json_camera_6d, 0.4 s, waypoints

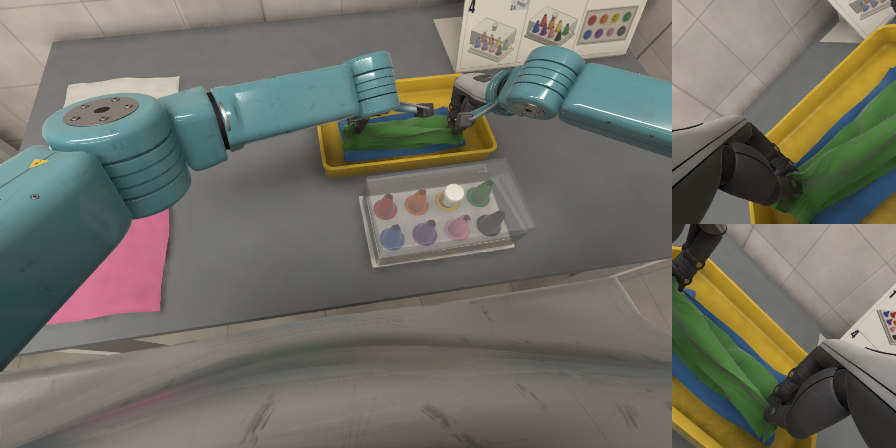R 231 -195 627, 0 38 92, -14 -91 38, 0, tips 16 34 124, 22 46 124, 5 44 124. L 41 -194 626, -1 38 92, 14 92 -38, 0, tips 16 -38 125, 21 -50 126, 5 -48 125. Base. Head -9 66. Camera 545, 0 -41 -91
{"right": {"position": [0.231, -0.195, 0.627], "rotation": [-0.990, 0.132, -0.057, -0.144, -0.914, 0.379], "gripper": 0.000, "thumb": [0.016, 0.034, 0.124], "index": [0.022, 0.046, 0.124], "middle": [0.005, 0.044, 0.124]}, "left": {"position": [0.041, -0.194, 0.626], "rotation": [0.990, -0.124, 0.061, 0.138, 0.916, -0.376], "gripper": 0.000, "thumb": [0.016, -0.038, 0.125], "index": [0.021, -0.050, 0.126], "middle": [0.005, -0.048, 0.125]}, "base": [0.000, 0.000, 0.000], "head": [-0.150, 1.149]}

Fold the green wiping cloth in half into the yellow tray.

{"right": {"position": [0.229, -0.204, 0.637], "rotation": [-0.990, 0.132, -0.056, -0.144, -0.915, 0.377], "gripper": 0.000, "thumb": [0.019, 0.064, 0.110], "index": [0.018, 0.026, 0.114], "middle": [0.005, 0.037, 0.119]}, "left": {"position": [0.038, -0.207, 0.636], "rotation": [0.990, -0.124, 0.061, 0.138, 0.917, -0.374], "gripper": 0.000, "thumb": [0.019, -0.073, 0.108], "index": [0.018, -0.027, 0.114], "middle": [0.005, -0.037, 0.119]}, "base": [0.000, 0.000, 0.000], "head": [-0.151, 1.149]}
